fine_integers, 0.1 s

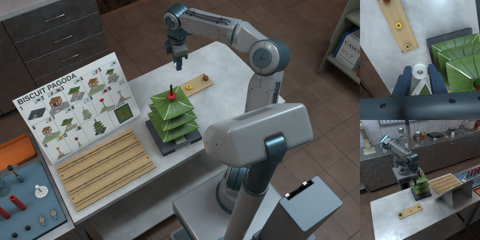R 557 -50 257, 1 0 -100, -97 26 -1, 29. Base. Camera -240 425 1195, 49 -30 -82, -53 -85 -1
55657,-5025,25736,-19101,24878,-59,2874,0,0,0

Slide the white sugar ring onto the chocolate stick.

51314,-1357,30278,-19112,24915,21,2791,0,-14,2
